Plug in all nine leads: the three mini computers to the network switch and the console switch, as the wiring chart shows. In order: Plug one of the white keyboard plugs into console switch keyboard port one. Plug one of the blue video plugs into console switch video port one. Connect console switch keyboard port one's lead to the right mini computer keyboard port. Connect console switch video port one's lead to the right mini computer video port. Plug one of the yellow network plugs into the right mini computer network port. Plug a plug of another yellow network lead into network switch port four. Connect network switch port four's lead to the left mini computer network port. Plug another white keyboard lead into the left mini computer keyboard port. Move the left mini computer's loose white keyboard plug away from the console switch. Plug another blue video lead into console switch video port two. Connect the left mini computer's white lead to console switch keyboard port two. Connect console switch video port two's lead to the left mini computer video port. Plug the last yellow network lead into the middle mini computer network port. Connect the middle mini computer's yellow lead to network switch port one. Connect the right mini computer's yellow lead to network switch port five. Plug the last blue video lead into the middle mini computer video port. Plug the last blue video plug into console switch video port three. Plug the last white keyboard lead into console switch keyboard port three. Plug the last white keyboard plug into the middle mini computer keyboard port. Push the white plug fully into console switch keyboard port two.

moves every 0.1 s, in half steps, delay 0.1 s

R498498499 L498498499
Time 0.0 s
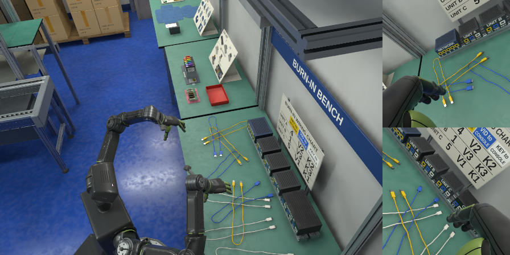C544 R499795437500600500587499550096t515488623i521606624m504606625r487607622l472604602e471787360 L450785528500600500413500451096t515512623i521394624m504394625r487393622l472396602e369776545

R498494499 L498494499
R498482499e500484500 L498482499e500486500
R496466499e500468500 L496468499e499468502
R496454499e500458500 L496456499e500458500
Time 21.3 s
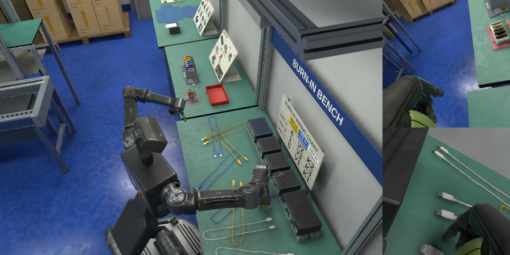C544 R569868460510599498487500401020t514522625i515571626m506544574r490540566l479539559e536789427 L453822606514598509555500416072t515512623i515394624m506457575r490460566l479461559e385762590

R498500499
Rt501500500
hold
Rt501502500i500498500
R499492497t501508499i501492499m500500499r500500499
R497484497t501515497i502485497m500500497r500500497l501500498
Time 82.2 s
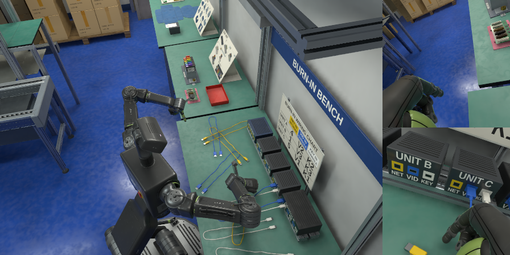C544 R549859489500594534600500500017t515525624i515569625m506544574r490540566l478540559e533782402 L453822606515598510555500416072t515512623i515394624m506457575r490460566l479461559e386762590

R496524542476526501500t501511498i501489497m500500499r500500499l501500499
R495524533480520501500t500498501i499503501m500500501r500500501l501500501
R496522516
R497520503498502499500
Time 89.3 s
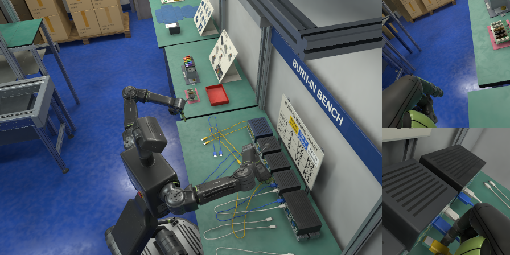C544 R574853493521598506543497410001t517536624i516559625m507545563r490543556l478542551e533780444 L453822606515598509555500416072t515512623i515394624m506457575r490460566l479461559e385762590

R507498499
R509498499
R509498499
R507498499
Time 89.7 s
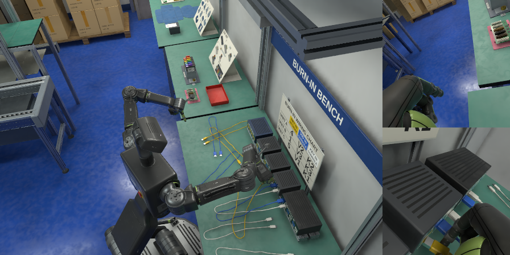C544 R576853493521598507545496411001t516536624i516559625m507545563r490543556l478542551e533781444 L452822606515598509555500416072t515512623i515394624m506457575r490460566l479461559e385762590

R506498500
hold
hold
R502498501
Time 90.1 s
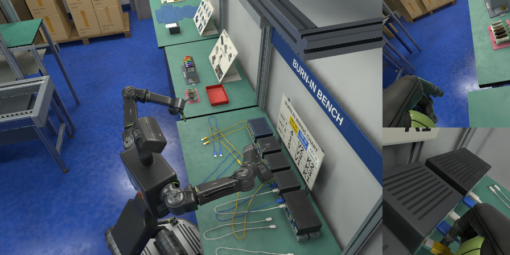C544 R576853492521598507545496411001t514537624i516559625m507545563r490543556l478542551e533781445 L452822606515598509555500416072t515512623i515394624m506457575r490460566l479461559e386762590

R498498499
R493498497503498499500
R488498497
R485498494500498500500
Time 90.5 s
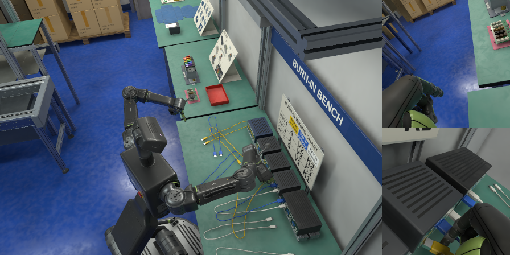C544 R575854493521597508546497411001t516536624i516559625m507545563r490543556l478542551e533780443 L453822607514599509555500416072t515512623i515394624m506457575r490460566l479461559e385762590

R483496493500498500500
R487498495500498500500
R493498495
hold
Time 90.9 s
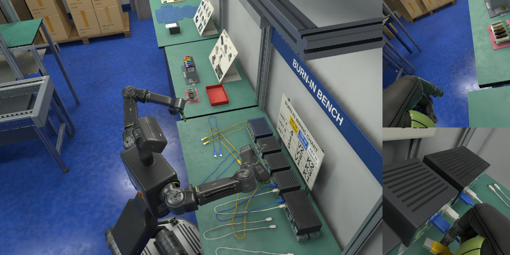C544 R573853492521597508547497412001t516536624i516559625m507545563r490543556l478542551e534780442 L452822606515598509555500416072t515512623i515394624m506457575r490460566l479461559e385762590

R499498497
hold
hold
hold
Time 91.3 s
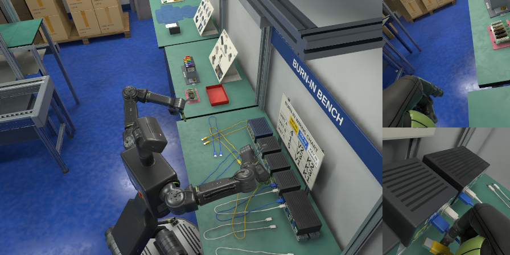C544 R573853492521597508547497412001t516536624i516559625m507545563r490543556l478542551e534780442 L453822606515598509555500416072t515512623i515394624m506457575r490460566l479461559e385762590

Rt503517494i503480492
Rt503515495i502483493
Rt502514495i502484494
Rt502513496i502486495
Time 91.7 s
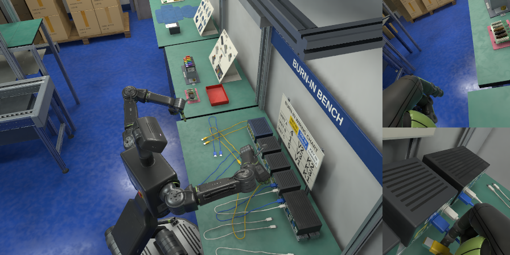C544 R572853492521597508547497412002t516536624i516559625m507545563r490543556l478542551e534780442 L453822606515598509555500416072t515512623i515394624m506457575r490460566l479461559e385762590

Rt502512496
Ri502487495
Ri502488496
Rt501511496
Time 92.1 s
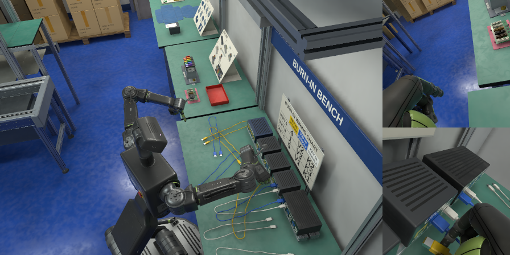C544 R572853492521597508547497412002t517535624i516559625m507545563r490543556l478542551e533780442 L453822606515598509555500416072t515512623i515394624m506457575r490460566l479461559e385762590

hold
Rt501511497
hold
Ri502489496
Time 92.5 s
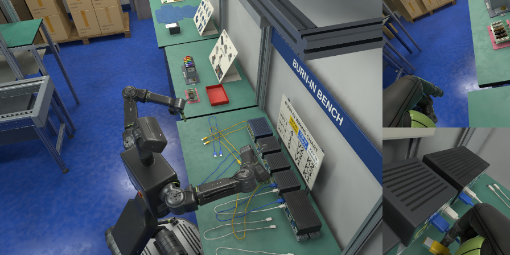C544 R572853492521597508547497412002t517535624i516559625m507545563r490543556l478542551e533780442 L453822606515598509555500416072t515512623i515394624m506457575r490460566l479461559e385762590

hold
hold
hold
hold
hold
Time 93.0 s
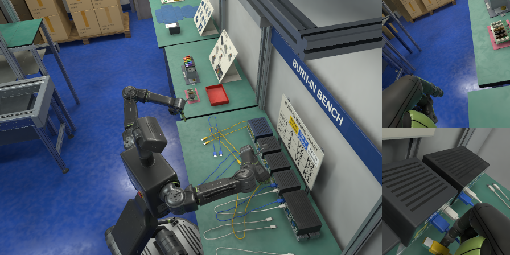C544 R572853492521597508547497412002t517535625i516559625m507545563r490543556l478542551e534780442 L453822606515598509555500416072t515512623i515394624m506457575r490460566l479461559e385762590

R499498497500502500500
R499498497500506500500
R500498500502512501500
R502498501501518503500
R503498499501520503500
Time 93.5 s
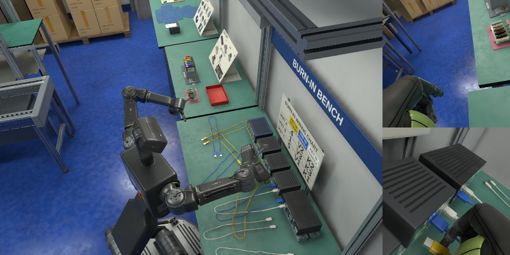C544 R573853492521598506539498408002t516535625i516559625m507545563r490543556l478542551e533781444 L453822606515598509555500416072t515512623i515394624m506457575r490460566l479461559e385762590

R503498499501520503500
R503498499501522503500
R503498499504520502500
R504496500502516501500
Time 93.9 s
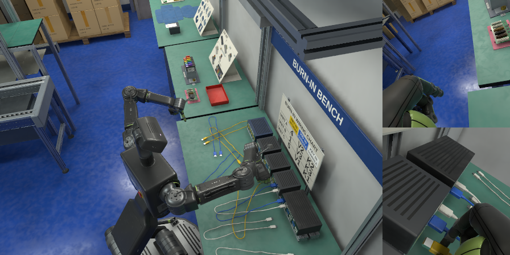C544 R573854492520598504526499403002t516535625i516559625m507545563r490543556l478542551e532782447 L453822606515598509555500416072t515512623i515394624m506457575r490460566l479461559e385762590

R504496500502510501500
R506498500500504500500
R509498499500502500500
R509498499
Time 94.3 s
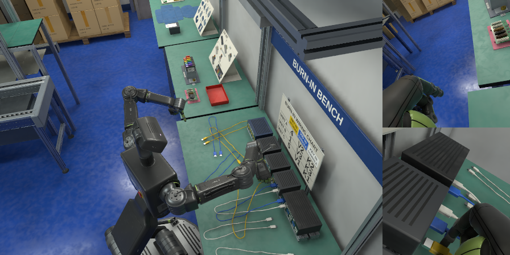C544 R575853493519598503520500402002t516535625i516559625m507545563r490543556l478542551e531784450 L453822606515598509555500416072t515512623i515394624m506457575r490460566l479461559e385762590

R507498499
R505498498
R505498498
hold
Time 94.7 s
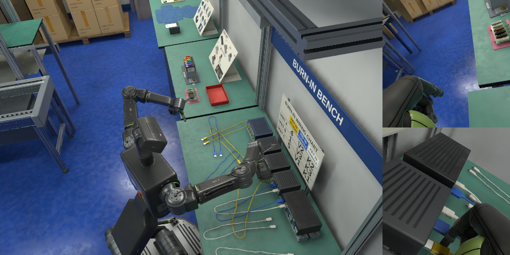C544 R576853493519598503519500402002t515535624i516559625m507545563r490543556l478542551e531784451 L452822606515598509555500416072t515512623i515394624m506457575r490460566l479461559e385762590

hold
R501498498
R497498497
R493498495500498500500
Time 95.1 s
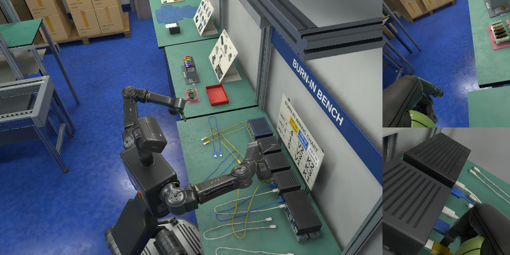C544 R576853493519598504519500402002t515535624i516559625m507545563r490543556l478542551e531784451 L453822606515598509555500416072t515512623i515394624m506457575r490460566l479461559e385762590

R488498493
R483498493500498500500
R483496493
R487498495500498500500
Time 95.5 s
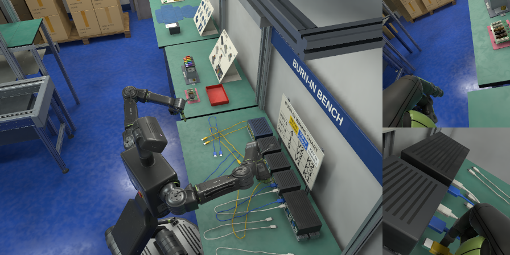C544 R573853492519598504521500402002t516535624i516559625m507545563r490543556l478542551e532783449 L453822606514598509555500416072t515512623i515394624m506457575r490460566l479461559e385762590

R493498497
R497498497
hold
hold
hold
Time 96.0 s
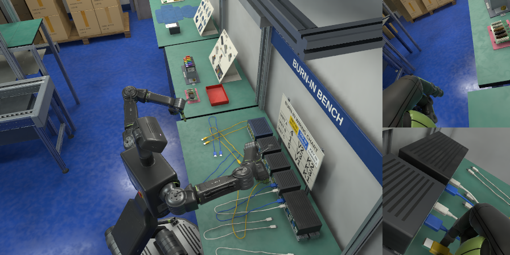C544 R572853492519598504522499402002t516535624i516559625m507545563r490543556l478542551e532783448 L453822606515598509555500416072t515512623i515394624m506457575r490460566l479461559e385762590

hold
R501498498503502499500
R504498500503506499500
R508498501503510499500
R510498502503510499500
R511498500
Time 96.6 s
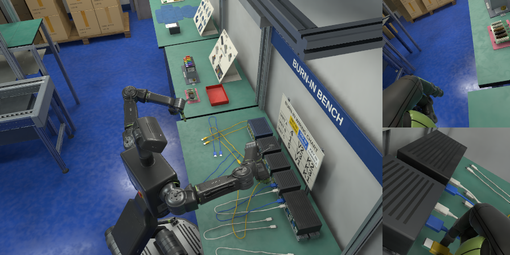C544 R573853493520598504516501401002t516535624i516559625m507545563r490543556l478542551e532784450 L453822606515598509555500416072t515512623i515394624m506457575r490460566l479461559e385762590

R509498499500502500500
R509498499
R507498499
R505498498
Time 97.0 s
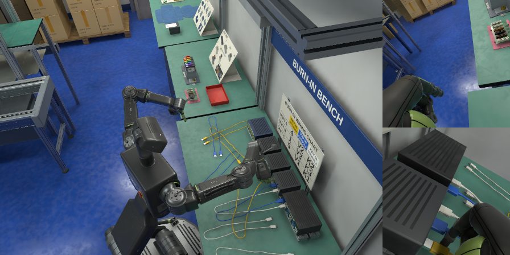C544 R576853493520598504515501401002t516535624i516559625m507545563r490543556l478542551e531784451 L453822606515598509555500416072t515512623i515394624m506457575r490460566l479461559e385762590

R503498497
hold
hold
hold
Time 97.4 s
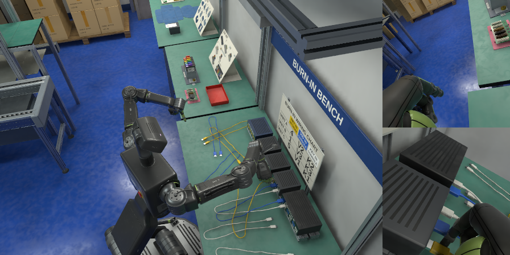C544 R576853493520598504515501401002t515535624i516559625m507545563r490543556l478542551e531785451 L452822606515598509555500416072t515512623i515394624m506457575r490460566l479461559e385762590

R501498498
Rt503515495i502486495r500500501
Rt504524490i504477490m500500501l500500501
R503498499501502498500t505531486i506471486
R504498500501504498500t505531485i506470485
R508498501501504498500r499500499l500500499
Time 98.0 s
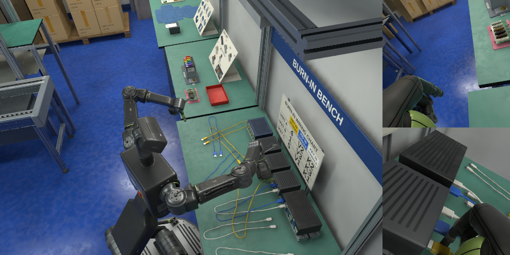C544 R577853493521598504513501401000t515537624i516559625m507545563r490543557l478542552e531785452 L452822606515598509555500416072t515512623i515394624m506457575r490460566l479461559e385762590

R510498502501504498500t506530486m500500499
R513498501501506498500t506529486
R513498501501506498500
R514498503502504496500
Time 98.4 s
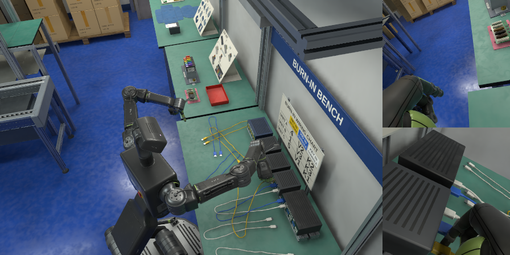C544 R578853494521598503510501400000t514537624i516559625m507545563r489543556l478542551e530786454 L452822606515598509555500416072t515512623i515394624m506457575r490460566l479461559e386762590

R514498503502504496500
R514498502502506496500
R516498502502506496500
R516498504502504496500t510527487
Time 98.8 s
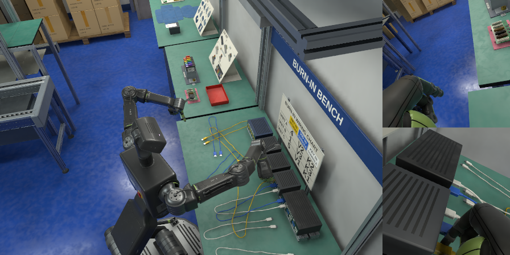C544 R579853494522597502505501400000t511538623i515560625m507545562r489543556l478542551e529787456 L452822606515598509555500416072t515512623i515394624m506457575r490460566l479461559e386762590

R514496503502502496500
hold
hold
R505496498502492501500t509521492i505476490 L513502490501508498500t500495501i500505501
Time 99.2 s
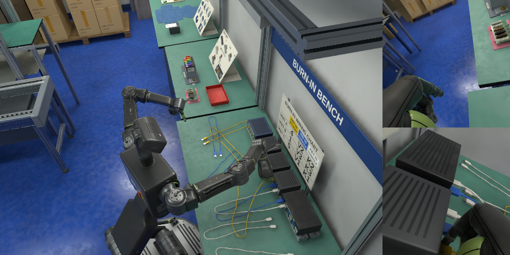C544 R580853494523597502504501400000t512539623i515560626m507545562r489543556l478542551e528788458 L452822606515598509555500416072t515512623i515394624m506457575r490460566l479461559e386762590

R504498495501484503500t503507498i501491498 L529506477501518498500t500488501i500511501
R502498494501484503500t499499500i500501500 L551512460503532497500t500487501i500513501
R500498494501486503500t500497500i500503500 L571518447502544494500t500487500i500514500e536506506
R498498495501490503500t500496499i500505499 L582522438501550492500t500488500i500514500e543512507
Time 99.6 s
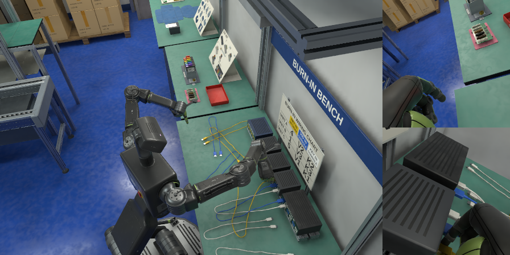C544 R580853494521598504514501401003t511535624i515562626m507545562r489543556l478542551e530786454 L463825599519598507535500406050t515498624i516409625m506457575r490460566l479461559e391762591

R496496494499494502500t502493500i500505499m500499505r500500503l501498504 L583524435501554492500t500487500i500513500e546506504
R494488493t503493501i500506500m500499504r500499504l500499503 L583524435501554492500t500487500i500513500e547502502
R492478494500498500500t502495501m500499508r500498507l501498506 L585524435500556489500t500489500i500512500e551504497
R477460493500496500500t502498501i499505501m499500505r500500504l501500503 L587522436500556489500t500491500i500511500
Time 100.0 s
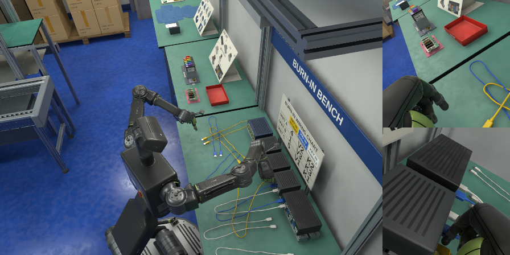C544 R579852494520598505517501401011t514529624i516566625m507544566r490542559l478540554e531784452 L479831587525597500501500400029t515485624i516424625m506457575r490460566l479461559e399763591

R463446485500492500500i499501500r500501504l500500503 L587522436499554491500t500491500i500504500
R460444451499484502500i500497500m500500502r500500502l500500502 L586524438497554492500t500496500
R461452415498478504500m500500502r500500502 L586524438497554492500t501492498i501510498m500500499r500500499
R469462390498478504500i500497500m500500502 L585522440496552490500t500498500i499503500m501500500r500500499e551516493
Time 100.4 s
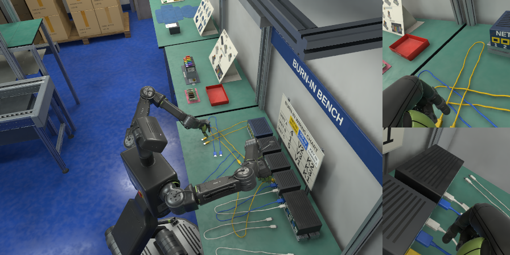C544 R572841487520598506526501403013t515528624i515568625m506543571r490542564l478540558e533776442 L498836573527595487460499408017t515476624i516430625m506457575r490460566l479461559e410765591

R475470382498478504500m500500502r500499501l501500501 L579520444495550491500t501488497i501511497m500500499l500500499
R480472381498476504500m500500502 L558516459498538495500t499501501i499497501m500500501r500500501l500500501
R478472385498476504500r500499501 L536508476498524495500r500500501l500500501
R477472389498478504500e466490373 L516502492
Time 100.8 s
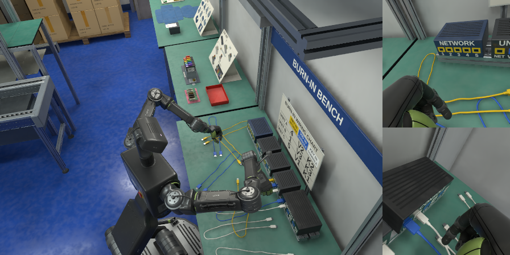C544 R566834458517598509545501411012t515528625i515566625m506543574r490541565l479539559e532769405 L514841561526594476432500427010t515471624i516435625m506457575r490460566l479461560e421768589

R477474398498480504500r500500501
R482480423497486501500
R489488452497492501500 L497498501500500500500m500500499
R496492479
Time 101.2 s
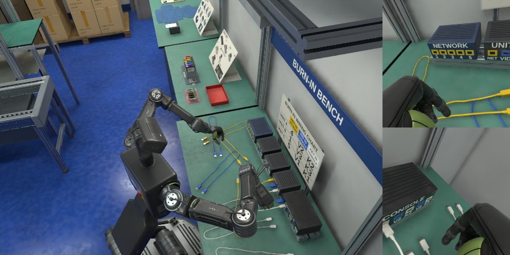C544 R563830442515598510554500416012t515528625i515566625m506543574r490540566l479540559e525769387 L515841561526593475431500427013t515473624i515433625m506457575r490460567l479461560e422769589

R498496495500498500500
hold
hold
hold
hold
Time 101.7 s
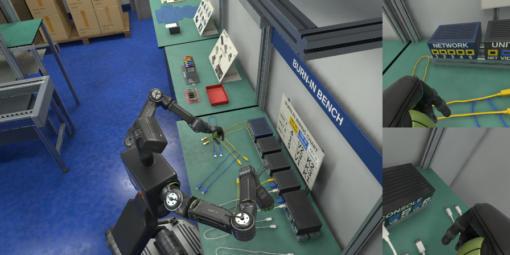C544 R563830440514598510556501417012t515528625i515566625m506543574r490541566l479540559e523770384 L515841561526593475431500427014t515474624i515433625m506457574r490460567l479461560e422768589

hold
L497498503
hold
L497498501
hold
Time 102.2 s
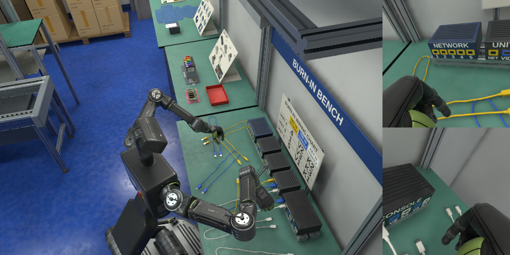C544 R563830441514598510556500417012t515528625i515566625m506543574r490541566l479540559e523770384 L515841561526593475431500427014t515474624i515433625m506457574r490460567l479461560e421768589

hold
B503501495
B513503481
B525506463
B535508449
